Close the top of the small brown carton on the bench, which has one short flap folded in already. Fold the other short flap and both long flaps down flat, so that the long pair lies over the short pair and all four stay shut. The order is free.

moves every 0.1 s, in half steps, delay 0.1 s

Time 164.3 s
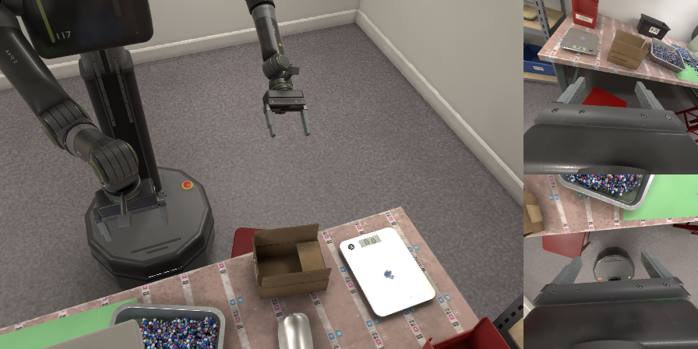C549 R440705385500600500407500464110e395676436 L526719474522536409407480469086e495667588

L494496418491468504460
L491494411494470506460
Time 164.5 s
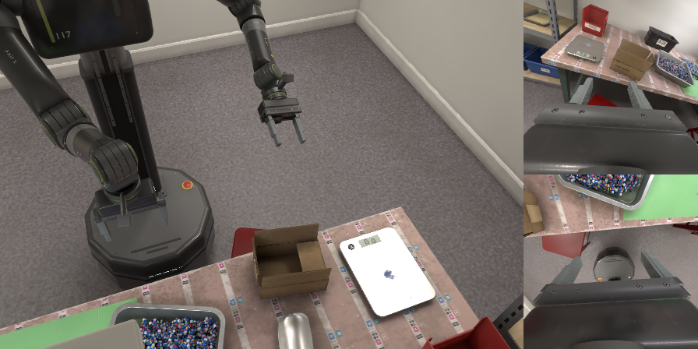C549 R440705385500600500407500464110e395676436 L526719465533532411412478459058e488679583

L486490407495472509460
L478488405499476511464
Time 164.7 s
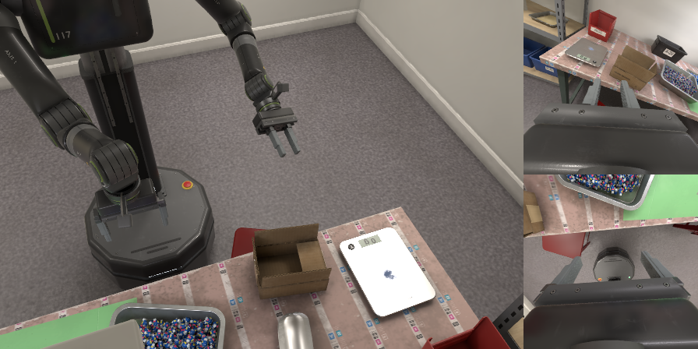C549 R440705385500600500407500464110e395676436 L525719454543531415418475449029e481690573

L471486405502482513500
L465486409506488514500
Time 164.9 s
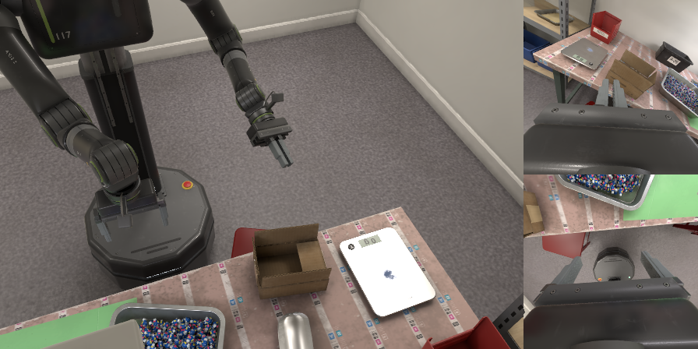C549 R440705385500600500407500464110e395676436 L523717443548533419424471442000e474699561

L461486411510492515500
L454486412512496516500
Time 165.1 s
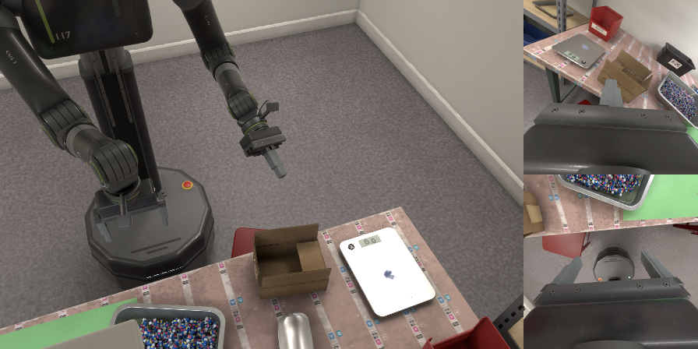C549 R440705385500600500407500464110e395676436 L519716433550538422428468439000e469705548

L449486414513500514500
L442486417518504512500
